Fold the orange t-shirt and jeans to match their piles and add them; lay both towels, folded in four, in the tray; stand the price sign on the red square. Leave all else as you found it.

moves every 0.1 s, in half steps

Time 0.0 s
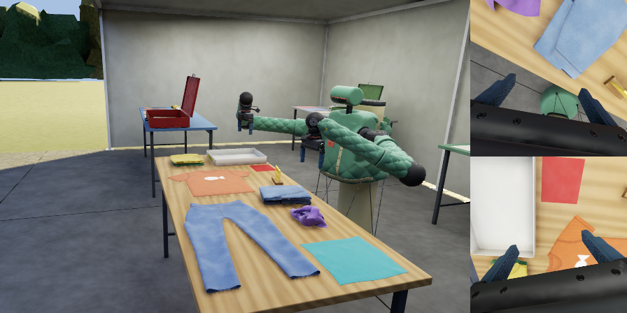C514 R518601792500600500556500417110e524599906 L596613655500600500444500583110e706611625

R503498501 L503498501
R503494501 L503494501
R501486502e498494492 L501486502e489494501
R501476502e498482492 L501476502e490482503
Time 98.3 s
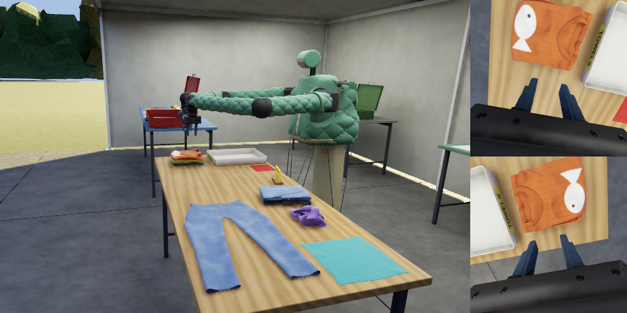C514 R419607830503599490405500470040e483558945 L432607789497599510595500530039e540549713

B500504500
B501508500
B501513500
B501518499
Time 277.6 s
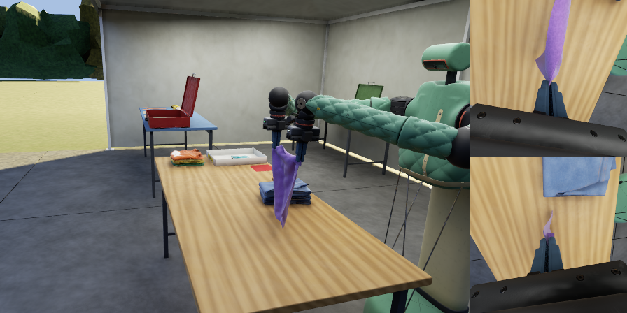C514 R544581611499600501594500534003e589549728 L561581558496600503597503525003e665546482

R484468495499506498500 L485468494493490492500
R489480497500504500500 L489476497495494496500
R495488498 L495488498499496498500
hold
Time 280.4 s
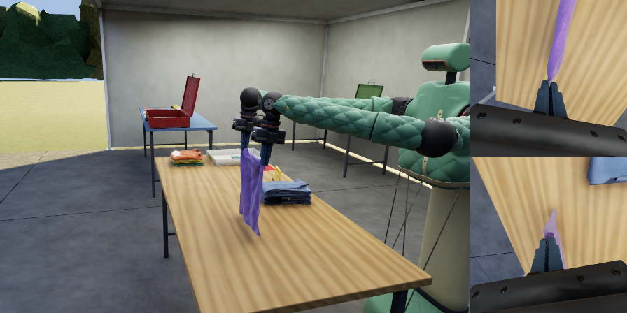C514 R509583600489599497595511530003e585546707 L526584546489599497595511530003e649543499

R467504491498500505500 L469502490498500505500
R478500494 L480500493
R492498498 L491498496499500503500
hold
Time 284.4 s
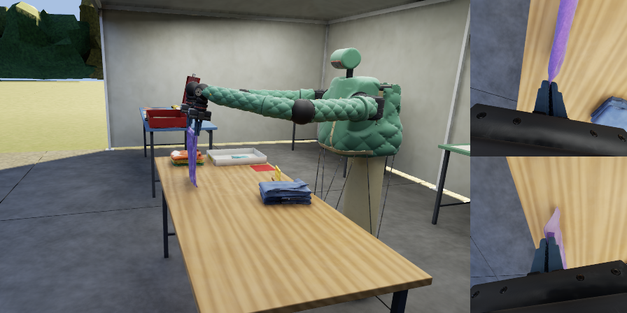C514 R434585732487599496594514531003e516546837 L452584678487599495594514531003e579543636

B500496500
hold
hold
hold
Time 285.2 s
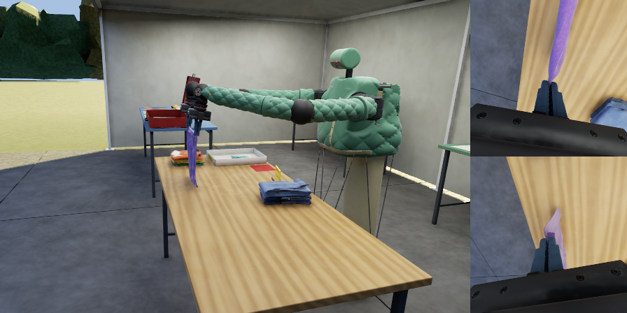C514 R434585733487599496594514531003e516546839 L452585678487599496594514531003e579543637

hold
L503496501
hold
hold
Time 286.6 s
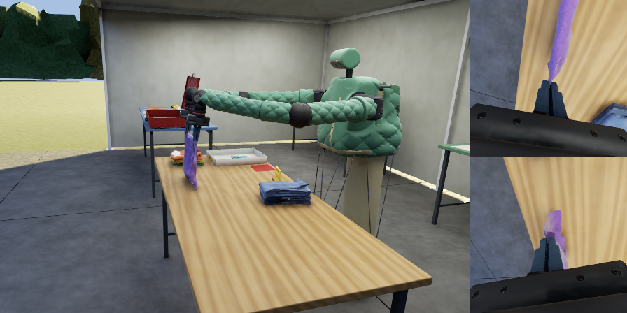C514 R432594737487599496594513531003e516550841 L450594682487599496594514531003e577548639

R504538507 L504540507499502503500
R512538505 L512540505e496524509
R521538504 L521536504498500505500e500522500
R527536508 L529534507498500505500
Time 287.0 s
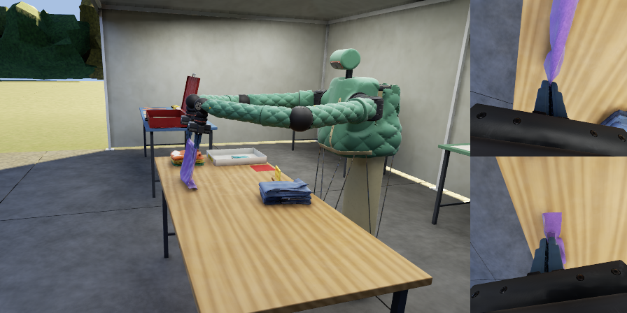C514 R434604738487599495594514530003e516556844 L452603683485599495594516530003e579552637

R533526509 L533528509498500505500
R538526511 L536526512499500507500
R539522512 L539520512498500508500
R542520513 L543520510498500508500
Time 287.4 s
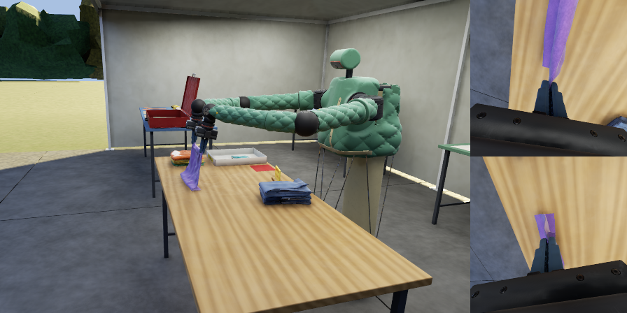C514 R442610740486599495594514530003e517559851 L459609686479598493593522529003e584556631

R544518512 L544518512498500508500
R545518514 L545520514499498507500
R542520513 L542520513498498508500
R539522512501500497500 L539522512498500508500
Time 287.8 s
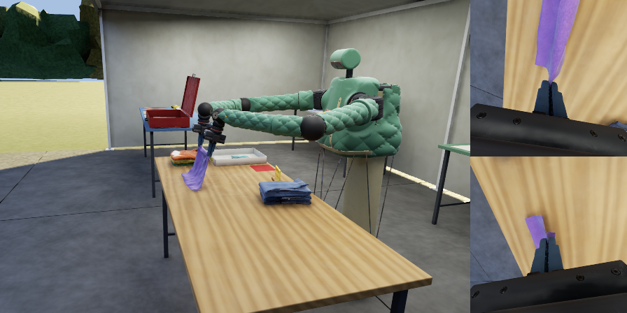C514 R451614743486599495594514530003e519563858 L468614688473596491591528529003e590560624

R538524511 L538524511498500508500e511520491
R538526511501500497500 L538526511498500508500e511516491
R536526512 L538526511498500508500
R536526512501500497500 L538528511498500508500
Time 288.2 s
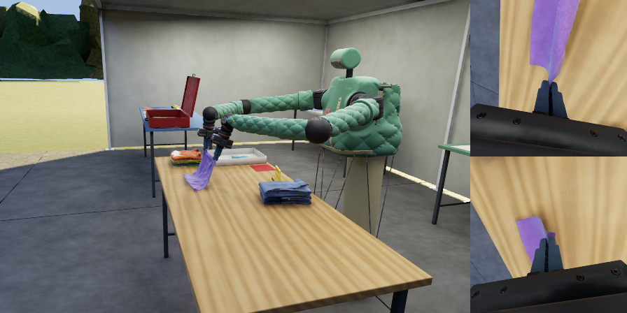C514 R459621746488599496595512530003e520566863 L476621691467594489589535529003e595562620

R538526511 L536526512498500508500
R538528511 L536528512496500509500
R536530512501500497500 L536530512497500511500
R534528511 L536528512499500510500
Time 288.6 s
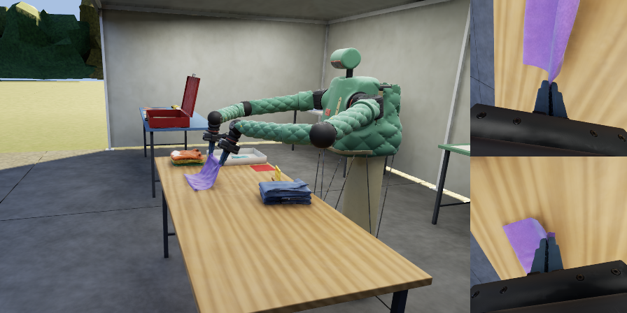C514 R466627748490599496595511530003e522569867 L484627693461591487587542528003e600567616

R535528510501500497500 L535530510498500508500
R535530510502500496500 L534532511496500509500
R534532511 L534530511497500511500
R532530512501500497500e503516501 L534532511499500510500e509522500
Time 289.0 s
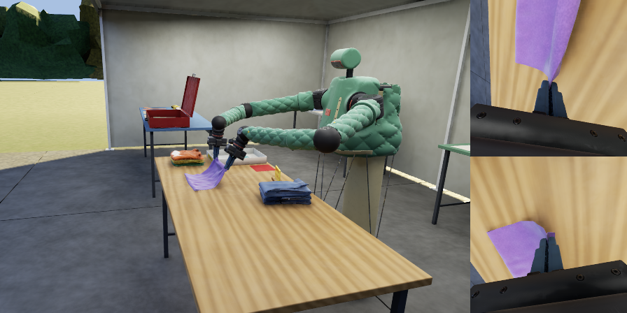C514 R474635750492600498595509531003e523573870 L491635696454588485583548527003e604571614

R534530511500500496500 L533534509498500508500
R533532509500502496500 L532530507496500509500
R533534509501500497500 L533532509496500509500
R530532508501500497500 L531532510496500509500
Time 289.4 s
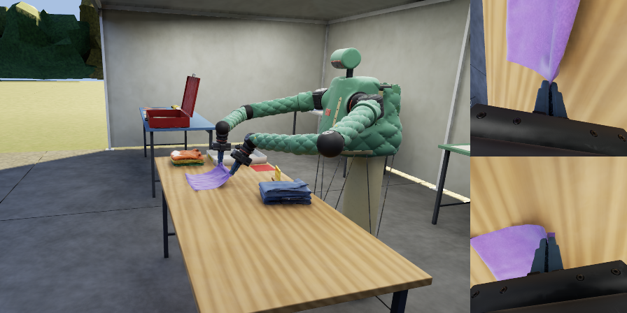C514 R480642753494600498595506531003e525576873 L498642698449584483580554526003e608576612

R528534509502500496500 L528528509499500510500
R528534509502500496500 L528528509498500508500
R527534508500500496500 L528530509498500508500
R527536508500500496500 L527530508498500508500
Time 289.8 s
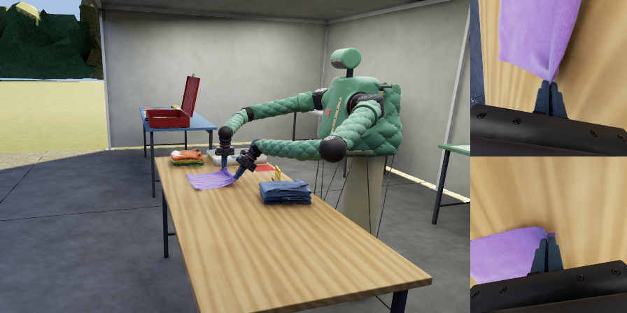C514 R486651754497600499595503531003e527580875 L504649700443580482576560525003e611581612

R526534509502500496500 L525526507498500508500
R520526507 L519518505497500506500
R515520506501500497500 L516516505498500505500
R511514503 L511510503
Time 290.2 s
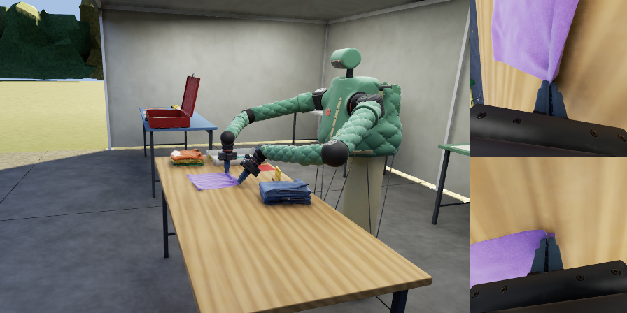C514 R490657756499600500595501531003e528584876 L508654701440577480574563523003e613586611

L505502502
hold
R503502501 L503498501498500501500
hold
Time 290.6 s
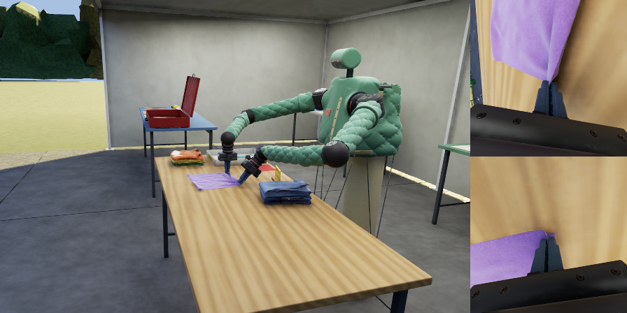C514 R491658756500600500595500531003e528584876 L508655701439577480573564523003e613586611

hold
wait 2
L501498502
L499498503
hold
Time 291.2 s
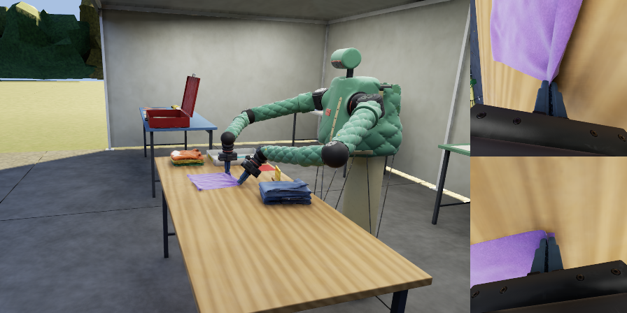C514 R491658756500600500595500531003e528584876 L508656701439577480573564523003e613586612

hold
hold
R505500502 L505496502502500499500e495498503
R509500504 L508496502501500497500e494494501
R512500505 L514498504502500495500
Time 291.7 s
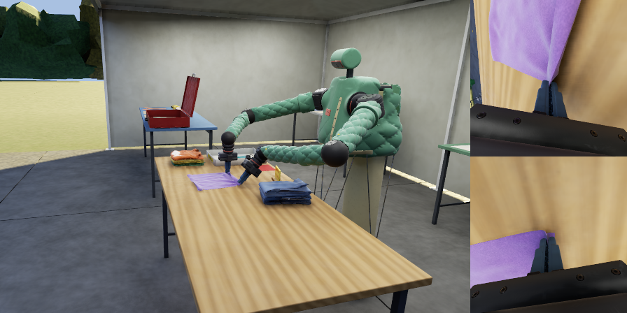C514 R492658756500600500595500531003e528584876 L509656702440578481574563524003e613585612

R515498506 L516498505502500495500
R516498507e499498498 L516498505502500495500
R516498507 L517498506502500492500
R515498506 L517498506502500492500
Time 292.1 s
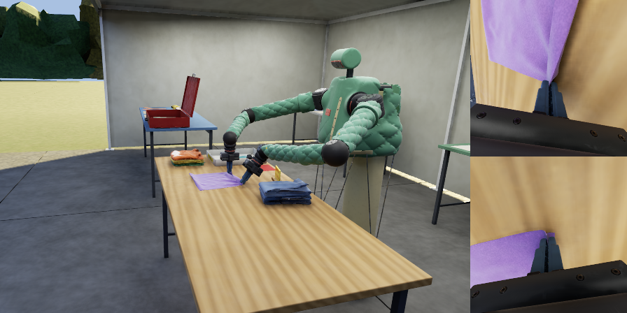C514 R495658758500600500595500531003e528583878 L513656703444581482577558525003e613585611

R515498506 L516498505503500494500
R513498507 L516500505503500494500
R514498508 L519500505501500493500
R516498507 L519498505501500493500
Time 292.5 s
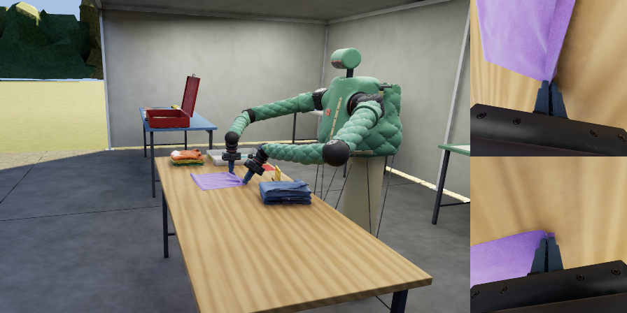C514 R497658759500600500595500531003e529583880 L516656704449584483580554525003e613585611

R516498507 L516498505502500492500
R515498506 L516500505502500492500
R513498507 L516500505502500492500
R513498507 L518500504502500492500
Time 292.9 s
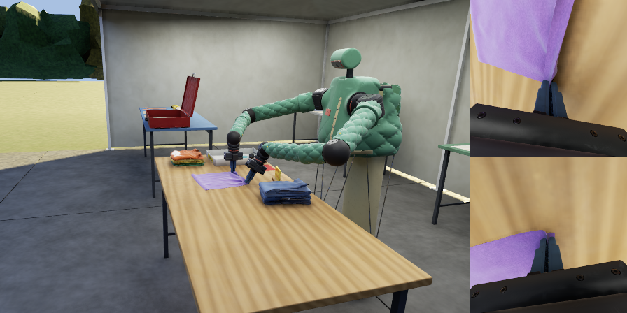C514 R500658761500600500595500531003e530584882 L519656705454587485583549526003e614584610

R515498506 L518500504503500494500
R513498507 L515500503502500495500
R511498507 L513500502502500495500
R507498505 L511498503502500495500
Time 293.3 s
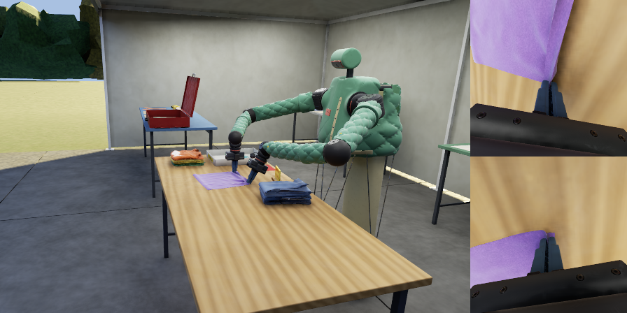C514 R502658762500600500595500531003e531584884 L522656706457589487585545527003e614584610

R506500503 L508498502
L504500500
hold
L503498498499500498500
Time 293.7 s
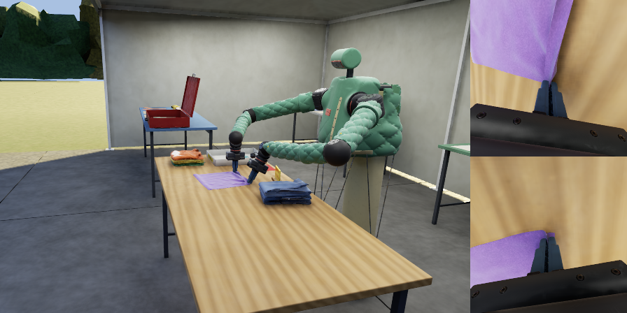C514 R503658762500600500595500531003e531584884 L523656706458590487585544527003e614584610

hold
hold
R504486502 L502486499502498495500
R505470504 L503472498504498491500e489480501
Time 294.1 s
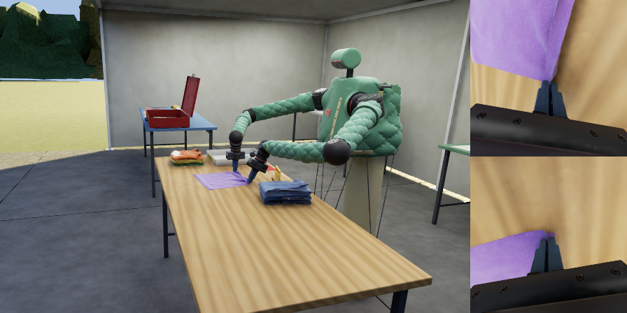C514 R503656762500600500595500531003e531584884 L523655706460591487586542528003e614584610

R506454503 L506456499504500486500
R508440502 L506442499504500482500
R509438504 L506438499505500481500
R509438504e492474498 L506436499506500483500
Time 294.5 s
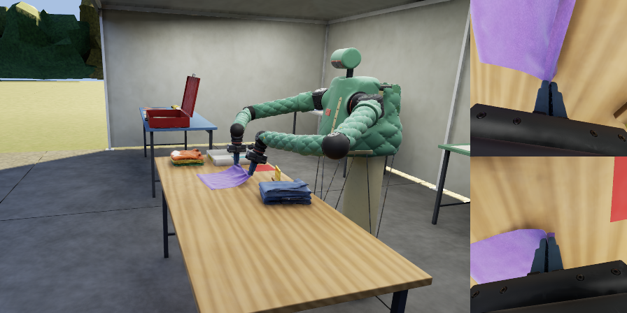C514 R505645762500600500595500531003e530579886 L524643706472596491591530529003e612576609

R508436502 L508436498504500486500
R508434502 L508436498501500490500
R509434504 L508438498501500490500
R510436506 L509438500502500492500
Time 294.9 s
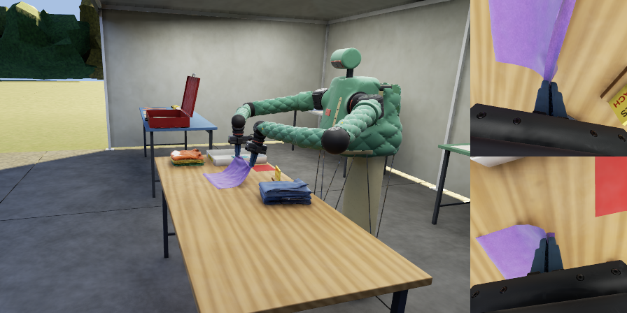C514 R506631763500600499595500531003e529573887 L525630706479598494593522529003e611570608

R510436506 L509436500502500492500e489468501
R509436504 L511438499501500493500
R511436503 L511438499501500493500
R512434505e494472497 L513438499502498492500
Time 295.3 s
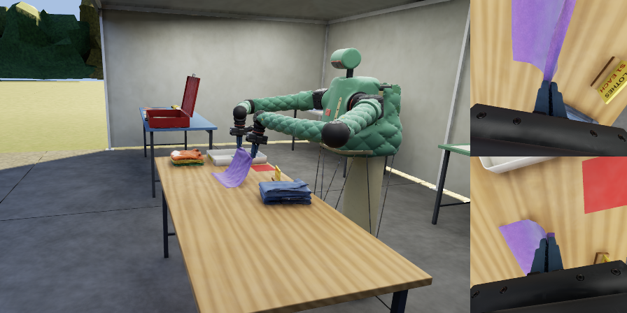C514 R509618764500600499595500531003e529568888 L527617707484599495594516530002e610563608

R512436505 L512438500502498492500
R512436505 L513438499501500493500
R515436506 L513438499501500493500
R515436506 L513436499502500492500
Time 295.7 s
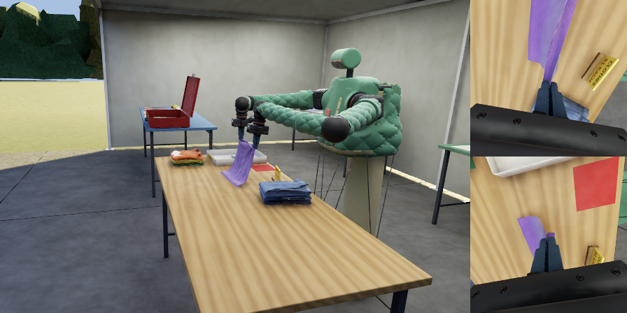C514 R511605764500600499595500531003e528562889 L529605707490599497595511530002e610558607

R513436507 L514438501502500492500
R516438507 L516440500501500493500e491474505
R518438508 L517440502501500493500e494470501
R520438507 L520438503501500493500
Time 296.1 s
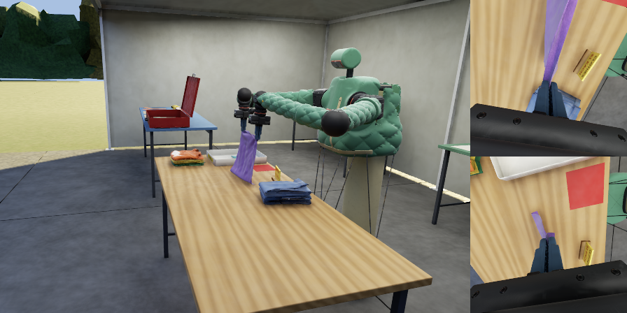C514 R515592765500600499595500531003e528556890 L532592708495600499595506530002e609551607

R521440509e496474493 L523440503502498495500
R521438509 L524438502502498495500
R521446509 L523444503500500496500
R520452507 L520452503499500494500
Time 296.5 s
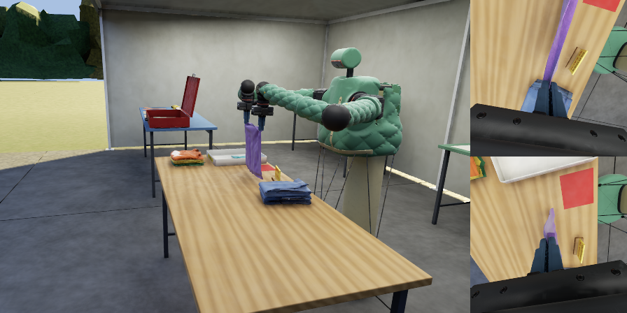C514 R519580767500600499595500531003e528550890 L537580709498600500595502530002e609546607

R515462506e497476495 L516464500
R509474504 L513474499501500497500
R506484503e499484498 L508484498e498502501
R504494502
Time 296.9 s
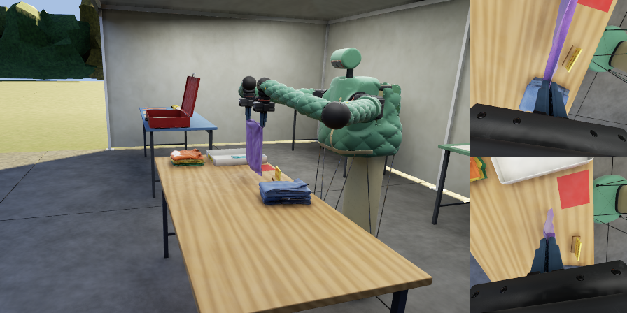C514 R521576767500600499595500531003e528545891 L539576710500600500595500530002e609543608

hold
hold
hold
hold
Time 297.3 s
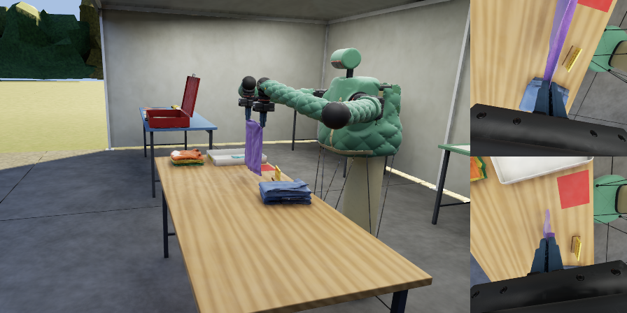C514 R520576767500600499595500531003e528545891 L538576710500600500595500530002e609543608

hold
hold
hold
R501496502
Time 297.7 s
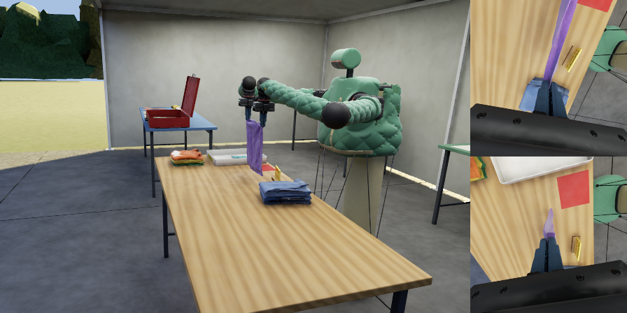C514 R520576767500600499595500531003e528545891 L539576710500600500595500530002e609543608

hold
hold
hold
hold
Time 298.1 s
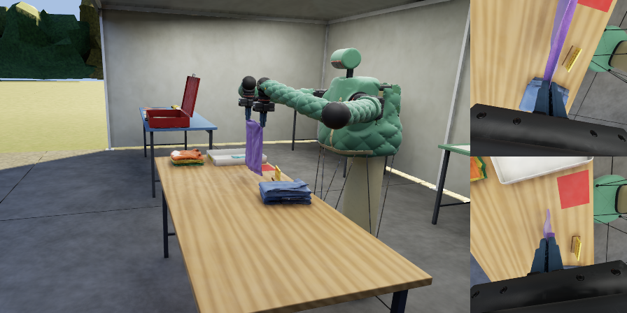C514 R520576767500600499595500531003e528545891 L539576710500600500595500530002e609543608

hold
hold
hold
hold
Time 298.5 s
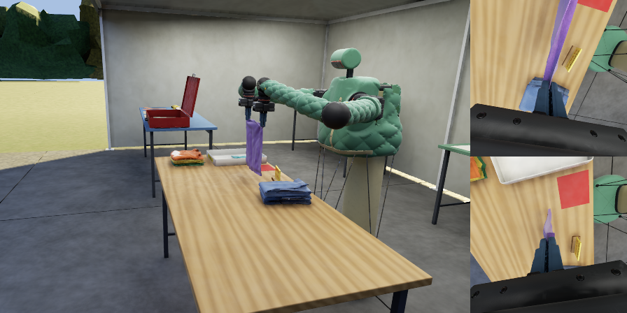C514 R520576767500600499595500531003e528545891 L539576710500600500595500530002e609543608

hold
hold
hold
hold
hold
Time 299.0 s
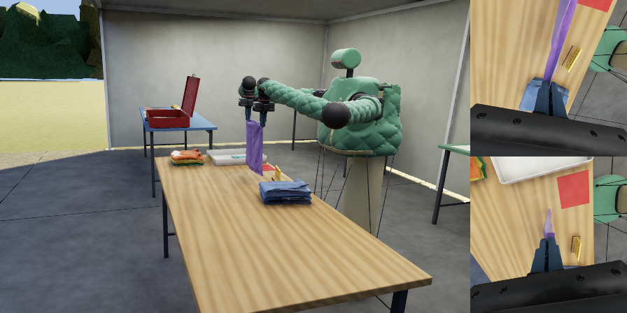C514 R520576767500600499595500531003e528545891 L539576710500600500595500530002e609543608

hold
hold
hold
hold
R493504499 L494504494
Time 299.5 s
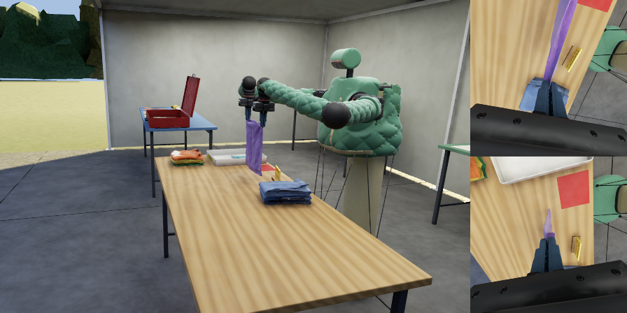C514 R520576767500600499595500531003e528545891 L539576710500600500595500530002e609543608

R484512495502500499500 L486512492
R473522492502502496500 L475522489
R465528490 L466528485
R460530490501500497500 L462530485
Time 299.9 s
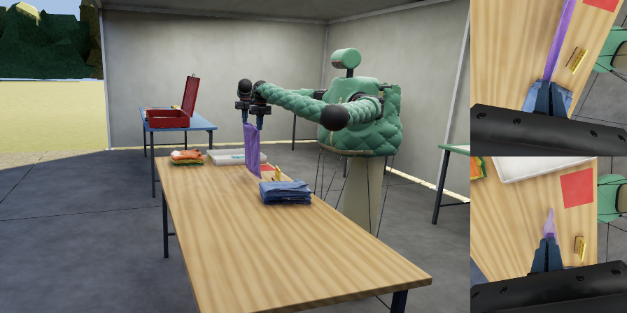C514 R515581765503600500595498530003e527547889 L533581708500600500595500530002e607546608

R463528491502500496500 L462528485
R460526490 L462528485
R459524489502500499500 L461526483
R459524489502500499500 L461524483e483512514
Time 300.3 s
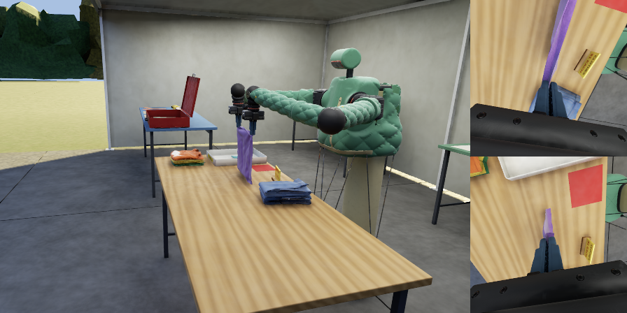C514 R506587763505600501595495530003e526551885 L524588705500600500595500530002e605550610

R456524488502500496500 L459522484e481508515
R456524488 L458522482
R456526488502500499500 L456526483
R456522488502500499500 L459524484
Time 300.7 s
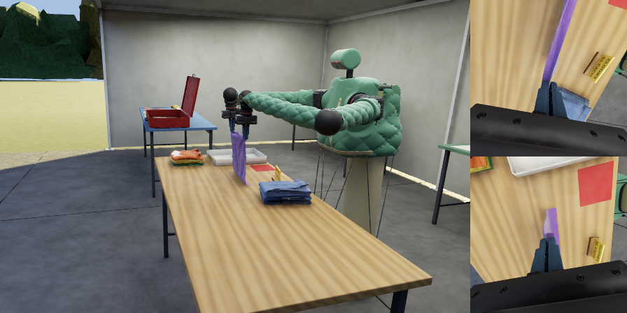C514 R496593760508600502595492530003e524554880 L514593702500600501595500530002e602551612

R457526490502500496500 L461526483
R459526489 L461526483
R459526489502500499500e489510465 L459526484498500504500
R460528490502500496500 L459526484
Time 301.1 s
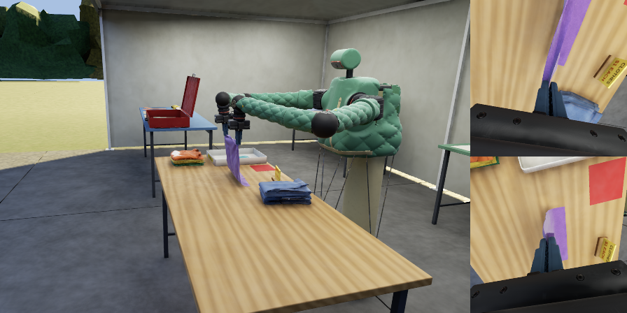C514 R487600756511599503595489530003e522556875 L505600699500600500595500530002e599554615

R460528490 L462526485
R460530490502500499500 L461530483
R459528489502500499500 L461530483498500504500
R460530490502500496500 L463530484
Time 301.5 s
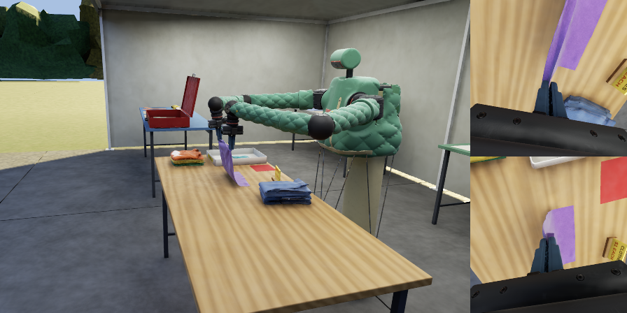C514 R478607754513599504594486530003e521558868 L496607696498600500595502530002e596557618

R462530489 L464530486e477514524
R462532489502500499500 L463532484499498503500e477516524
R464532493502500496500 L464530486498498504500e479518523
R466534492 L467534486498500504500e479520523
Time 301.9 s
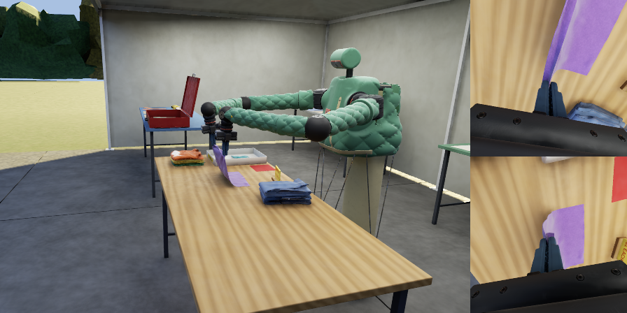C514 R469614751517598505594483530003e519561861 L487614694497600499595503531002e593560621

R463534491502500499500 L464534486498500504500
R465534490502500499500 L466534485498500504500
R466536492502500496500 L467536486498500504500
R468536493502500496500 L467536486498500504500
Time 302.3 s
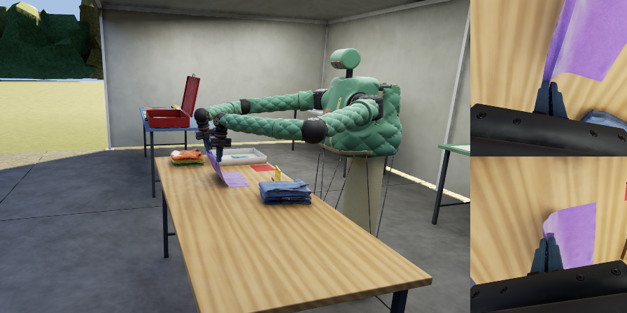C514 R461623748519598505593480530003e518564854 L479623691494600498595506530002e590563625

R467536491502500496500 L469534485498500504500
R467536494 L469536485498500505500
R468536493502500499500 L469536485
R468538493502500496500 L465536487498500504500
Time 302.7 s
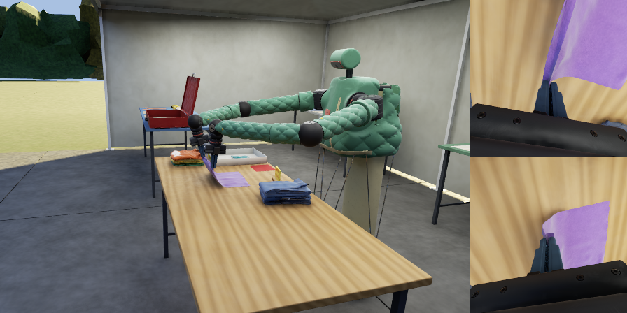C514 R454631746522597506593477530003e518568845 L472631689492600498595508530002e588567628

R467538491502500496500 L462538485497498506500
R467540494502500496500 L463540484497498506500
R468540493502500496500 L466540485497500506500e475520537
R473540492502500496500 L473538488497500506500
